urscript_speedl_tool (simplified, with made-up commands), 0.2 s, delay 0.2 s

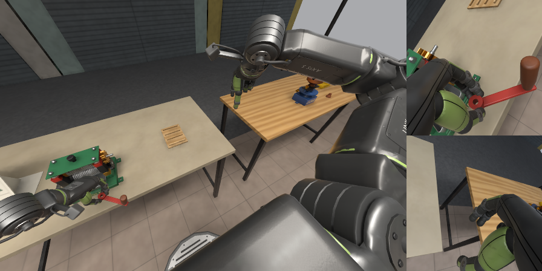R 115 265 423, -1 100 1, 11 -1 99, 58, tips 15 10 124, 24 83 125, 6 83 125, -10 41 66, -21 39 59. L -382 526 180, 0 100 0, -10 0 -100, 14, tips 14 -31 123, 24 -59 125, 7 -62 124, -10 -43 56, -22 -42 51. Base. Head -28 47. Camera 1422, 0 73 68, 100 0 0

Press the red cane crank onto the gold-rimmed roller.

right: speedl(in_tool([-0.001, -0.002, -0.001, 0.00, 0.00, 0.00]), a=5)
right: rq_move(103)
right: set_thumb([0.000, 0.000, 0.000])
right: set_index([0.000, 0.000, 0.000])
right: set_middle([0.000, 0.000, 0.000])
right: set_ring([0.000, 0.000, 0.000])
right: set_little([0.000, 0.000, 0.000])
left: speedl(in_tool([-0.001, 0.002, 0.000, 0.00, 0.00, 0.00]), a=5)
left: rq_move(254)
left: set_thumb([0.000, 0.000, 0.000])
left: set_index([0.000, 0.000, 0.000])
left: set_middle([0.000, 0.000, 0.000])
left: set_ring([0.000, 0.000, 0.000])
left: set_little([0.000, 0.000, 0.000])
set_base([-0.028, -0.111, 0.00])
set_head([0.00, 0.00])
